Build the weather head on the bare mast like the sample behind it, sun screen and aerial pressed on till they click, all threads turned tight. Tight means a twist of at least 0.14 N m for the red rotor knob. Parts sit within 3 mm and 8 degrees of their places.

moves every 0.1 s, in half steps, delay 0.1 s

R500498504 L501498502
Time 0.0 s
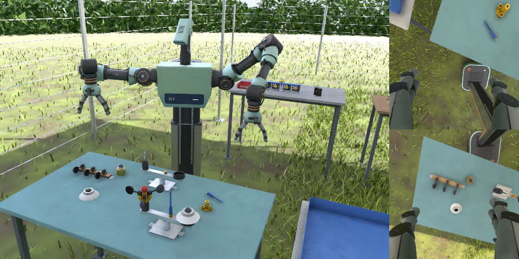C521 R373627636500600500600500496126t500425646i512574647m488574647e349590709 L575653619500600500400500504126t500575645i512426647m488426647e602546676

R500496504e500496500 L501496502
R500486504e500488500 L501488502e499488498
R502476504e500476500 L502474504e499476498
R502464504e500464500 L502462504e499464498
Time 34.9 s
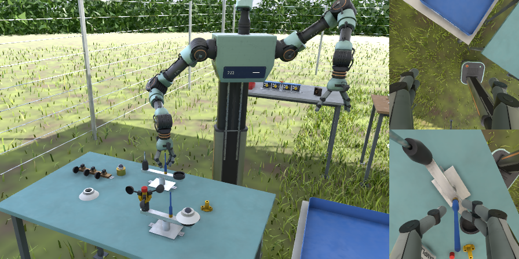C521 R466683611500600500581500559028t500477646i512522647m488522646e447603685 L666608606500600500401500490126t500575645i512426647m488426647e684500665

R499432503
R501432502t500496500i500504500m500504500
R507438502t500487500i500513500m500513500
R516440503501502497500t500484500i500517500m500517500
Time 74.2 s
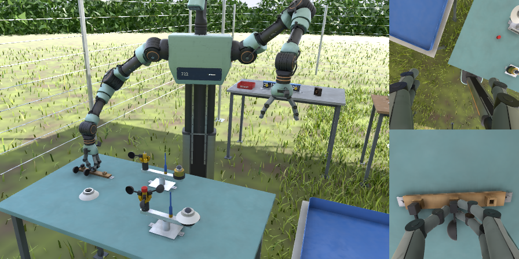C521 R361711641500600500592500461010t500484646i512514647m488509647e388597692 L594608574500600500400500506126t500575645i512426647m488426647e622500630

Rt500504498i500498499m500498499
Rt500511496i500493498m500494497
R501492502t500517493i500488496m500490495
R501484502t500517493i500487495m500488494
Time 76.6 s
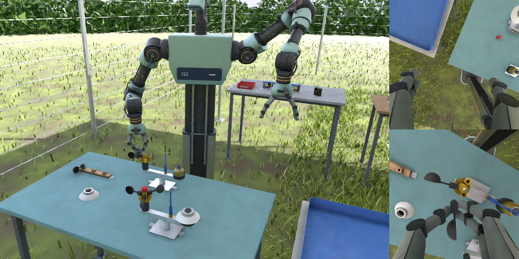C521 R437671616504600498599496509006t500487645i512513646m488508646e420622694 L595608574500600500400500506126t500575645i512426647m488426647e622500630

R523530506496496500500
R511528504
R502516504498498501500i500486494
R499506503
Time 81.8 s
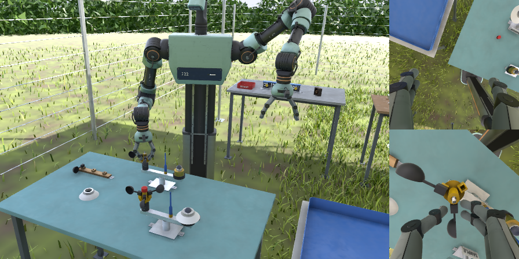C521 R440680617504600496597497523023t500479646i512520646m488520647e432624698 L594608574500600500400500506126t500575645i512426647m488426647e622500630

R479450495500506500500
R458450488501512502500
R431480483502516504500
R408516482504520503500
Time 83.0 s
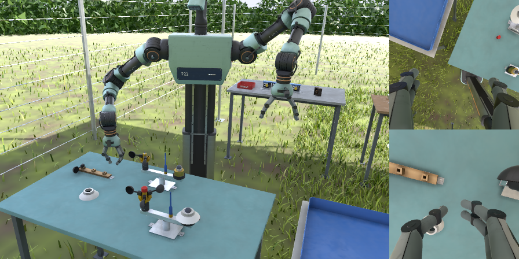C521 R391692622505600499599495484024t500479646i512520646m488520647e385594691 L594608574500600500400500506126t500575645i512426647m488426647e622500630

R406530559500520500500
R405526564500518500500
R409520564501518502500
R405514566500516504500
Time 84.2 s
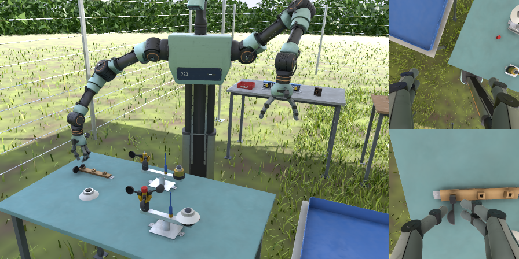C521 R344701648501600500593499462024t500479646i512520646m488520647e379584689 L594608574500600500400500506126t500575645i512426647m488426647e622500630

hold
hold
hold
hold
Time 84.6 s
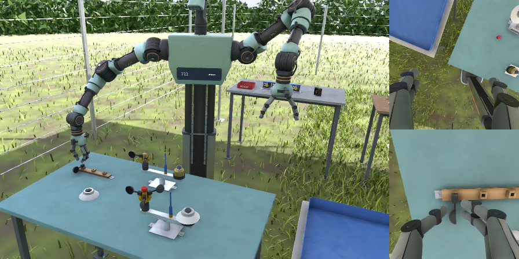C521 R344701648501600500593499462024t500479646i512520646m488520647e379584689 L594608574500600500400500506126t500575645i512426647m488426647e622500630

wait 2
R502504504
R504514503499502503500
R503526501
R503532501500502500500
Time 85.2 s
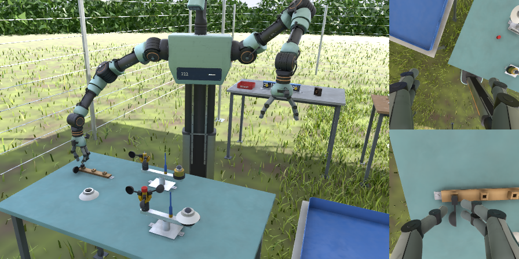C521 R344705648500600500592500461024t500479646i512520646m488520647e381588690 L594608574500600500400500506126t500575645i512426647m488426647e622500630

R503534501500502500500
R501530502t500505500i500497500m500496500
R501522502i500496500m500495500
R501512502t500506500i500496500m500495500
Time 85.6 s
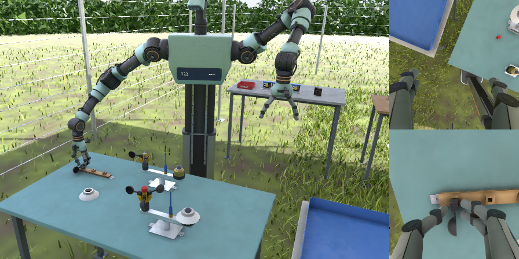C521 R344710648500600500592500461018t500483646i512518646m488517647e386597688 L594608574500600500400500506126t500575645i512426647m488426647e622500630

R503504501t500506500i500496500m500495500
Rt500505500i500496500m500495500
R501498502t500501500i500496500m500495500
Rt500500499i500495500m500495500
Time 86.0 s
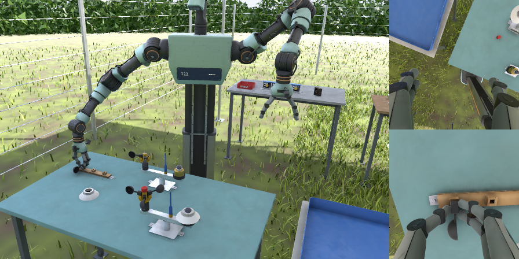C521 R344711648500600500592500461009t500486646i512515647m488511647e386597687 L594608574500600500400500506126t500575645i512426647m488426647e622500630

Ri500501500m500495500
Ri500501500m500495500
Rt500505499i500496499m500498499
Rt500512496i500491497m500494497
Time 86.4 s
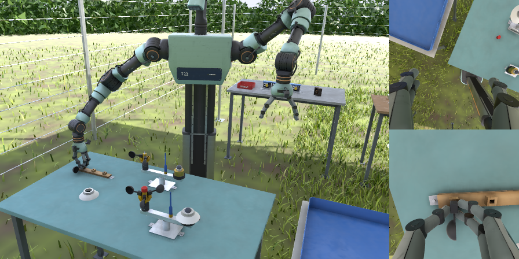C521 R344711648500600500592500461009t500485646i512515647m488508647e386597687 L594608574500600500400500506126t500575645i512426647m488426647e622500630

Rt500518492i500487495m500489494
Rt500518492i500486495m500487494
R501496502m500487494
R501490502i500486494
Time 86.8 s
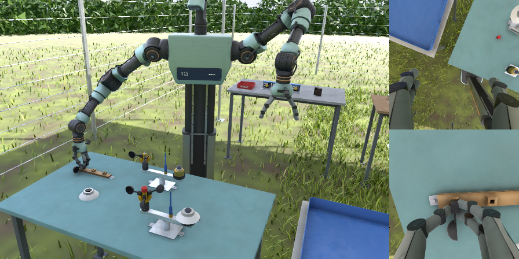C521 R344711648500600500592500461006t500488645i512513647m488508647e386597687 L594608574500600500400500506126t500575645i512426647m488426647e622500630

R501478502
R501466502
R514462502501506497500
R543462501504514491500
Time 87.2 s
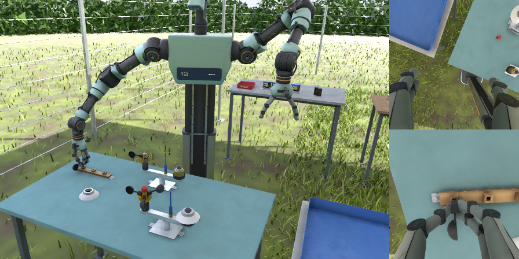C521 R345705648500600500591500459006t500488645i512513647m488508647e382590690 L594608574500600500400500506126t500575645i512426647m488426647e622500630

R578468503509526487500
R607482509513536482500
R626490515520544481500
R628490518522546482500
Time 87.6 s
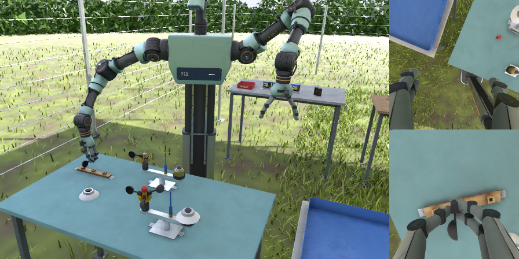C521 R365701649512599508579495439006t500488645i512513647m488508647e379583692 L594608574500600500400500506126t500575645i512426647m488426647e622500630

R626488524524550486500
R625486526527552491500
R624484525529556495500
R624478523531560500500
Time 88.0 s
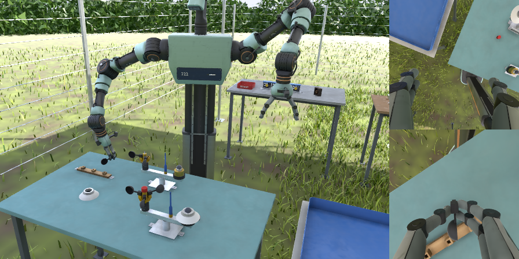C521 R392699654524595519551505414006t500488645i512513647m488508647e382584696 L594608574500600500400500506126t500575645i512426647m488426647e622500630

R622474519532564506500
R617470515532568511500
R607466509530572516500
R596466499527574522500
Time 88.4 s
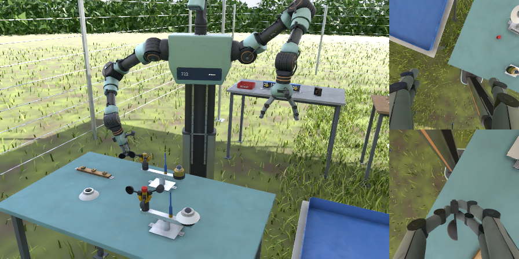C521 R418692657528592528499530405006t500488645i512513647m488508647e388590702 L594608574500600500400500506126t500575645i512426647m488426647e622500630

R585466491523578529500
R574466483521582532500
R563464475517586534500
R554464466513590534500
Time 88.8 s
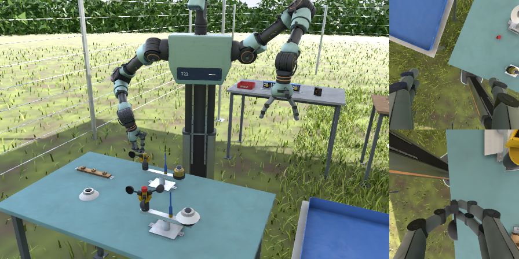C521 R431686654524594526448535422006t500488645i512513647m488508647e398599708 L594608574500600500400500506126t500575645i512426647m488426647e622500630

R545464457509598536500
R536466452505600536500
R528468450502600535500
R522468451500602531500
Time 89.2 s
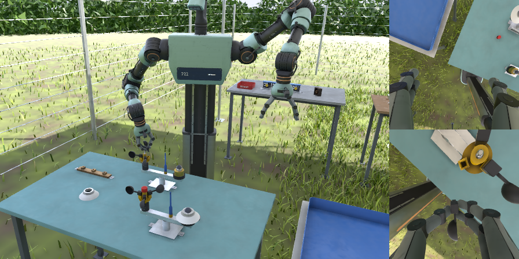C521 R440678642513598515402515487006t500488645i512513647m488508647e413609710 L594608574500600500400500506126t500575645i512426647m488426647e622500630

R518470451498604528500
R516474452497602524500
R511484456497592520500
R510492462498578514500
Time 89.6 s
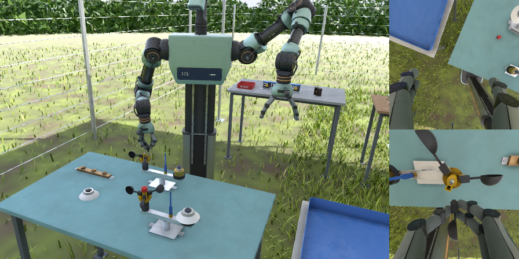C521 R443674632505600507416500554006t500488645i512513647m488508647e431619707 L594608574500600500400500506126t500575645i512426647m488426647e622500630

R508502471498558510500
R506510481498538505500
R504512491499518503500
R501508497499506503500
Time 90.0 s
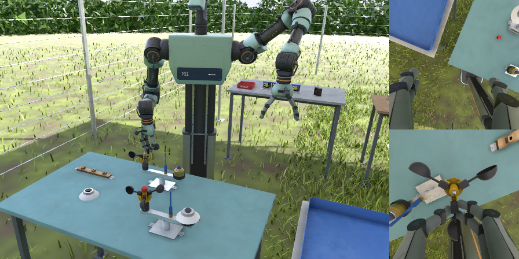C521 R444675628503600506431497572006t500488645i512513647m488508647e440623704 L595608574500600500400500506126t500575645i512426647m488426647e622500630

hold
hold
hold
hold
hold
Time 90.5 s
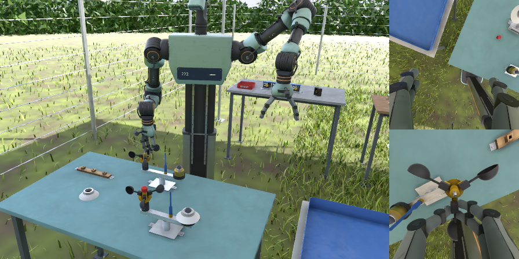C521 R444676628502600506431497572006t500488645i512513647m488508647e442623704 L594608574500600500400500506126t500575645i512426647m488426647e622500630

R496500502
hold
hold
hold
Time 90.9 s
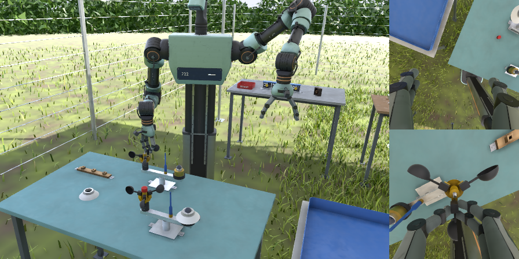C521 R444676628502600506431497572006t500488645i512513647m488508647e441623704 L594608574500600500400500506126t500575645i512426647m488426647e622500630

hold
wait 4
R496502502499502498500
R496508502499504498500
R497514504
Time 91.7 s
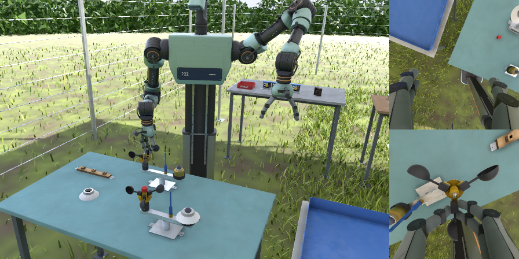C521 R443677628502600505432498573006t500488645i512513647m488508647e439623704 L594608574500600500400500506126t500575645i512426647m488426647e622500630

R499518503500504500500
R501518502500506500500
R500518500500508500500
R500518500500508500500
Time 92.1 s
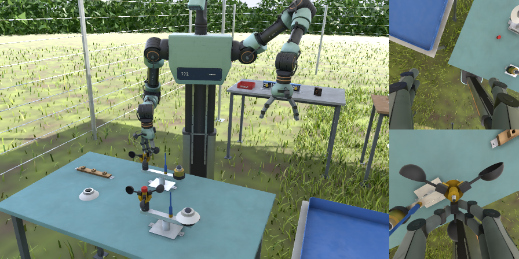C521 R444680628503600506435498576006t500488645i512513646m488508647e441623704 L595608574500600500400500506126t500575645i512426647m488426647e622500630

R497518499500508500500t500515493m500486493
R496510497
R497502499
hold
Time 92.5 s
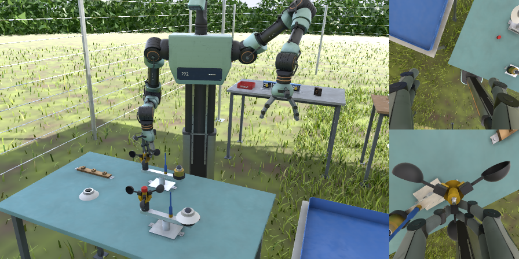C521 R444682628503600506438497578006t500488645i512513646m488508646e441623704 L595608574500600500400500506126t500575645i512426647m488426647e622500630

hold
R497500499500506500500
R499500498500512500500
R499500498500512500500
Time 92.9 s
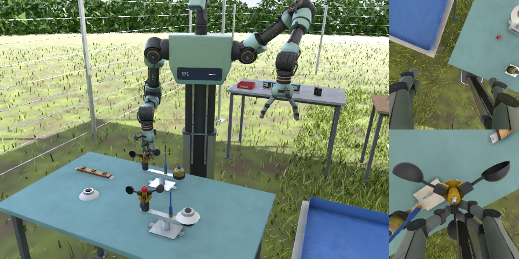C521 R444682627503600506442497581006t500488645i512513646m488508646e441623703 L595608574500600500400500506126t500575645i512426647m488426647e622500630

R499500498498508501500t500512495i500489496m500490496
Rt500504499i500496499m500496499
R497498499500502500500t500499500i500501500m500501500
Rt500498500i500502500m500502500
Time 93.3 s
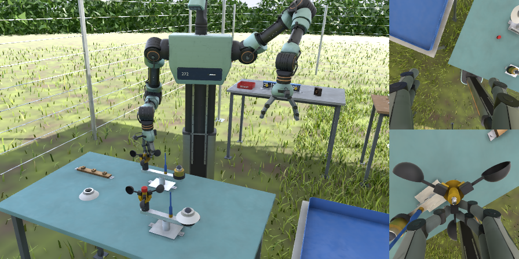C521 R444682627503600505444497583009t500486646i512515647m488510647e442623703 L595608574500600500400500506126t500575645i512426647m488426647e622500630

Rt500497500i500503500m500503500
Rt500496500i500504500m500504500
Rt500494500i500506500m500511500
Ri500504500m500511500
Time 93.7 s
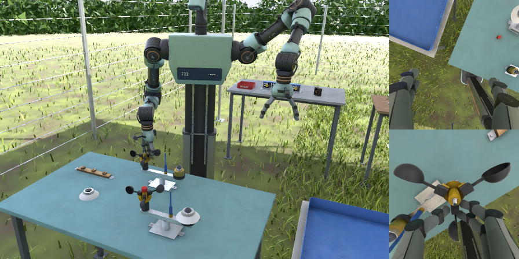C521 R444682627503600506444497583020t500481646i512520647m488517647e441623703 L594608574500600500400500506126t500575645i512426647m488426647e622500630

Ri500501500m500510500
Rm500502500
Rm500499500
hold
hold
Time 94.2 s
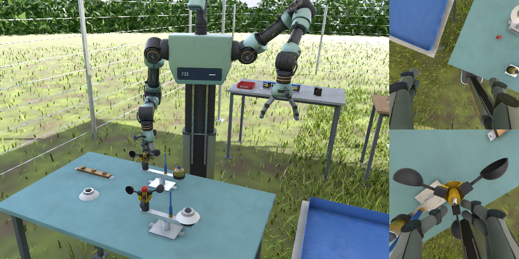C521 R444682627503600506444497583024t500479646i512520647m488521647e441623703 L594608574500600500400500506126t500575645i512426647m488426647e622500630

R499492503m500499500
R499484503
R499472503
R496460502t500496500i500504500m500504500
R489448496498500501500t500488500i500512500m500512500
